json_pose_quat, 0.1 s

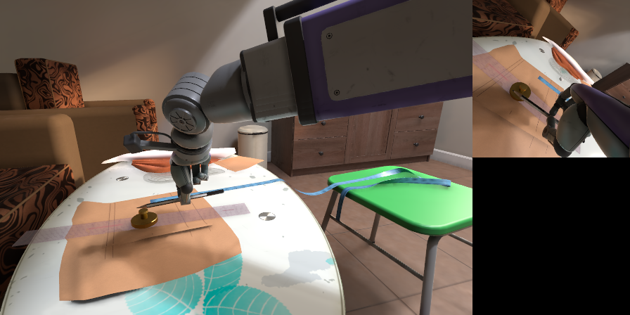R 446 -444 506, 0 -1 -100, 5 -100 1, 0, tips 18 39 104, 20 54 103, 7 33 72, -8 29 66, -17 31 58. Camera 453 27 733, -23 -93 -29, -97 24 -2
{"arm": {"position": [0.446, -0.444, 0.506], "rotation": [0.004, 1.000, 0.025, 0.001], "gripper": 0.000, "thumb": [0.018, 0.039, 0.104], "index": [0.020, 0.054, 0.103], "middle": [0.007, 0.033, 0.072], "ring": [-0.008, 0.029, 0.066], "little": [-0.017, 0.031, 0.058]}}

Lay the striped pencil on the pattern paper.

{"arm": {"position": [0.473, -0.394, 0.501], "rotation": [-0.001, 1.000, 0.030, 0.001], "thumb": [0.018, 0.042, 0.101], "index": [0.021, 0.050, 0.101], "middle": [0.007, 0.033, 0.073], "ring": [-0.009, 0.029, 0.064], "little": [-0.017, 0.031, 0.059]}}
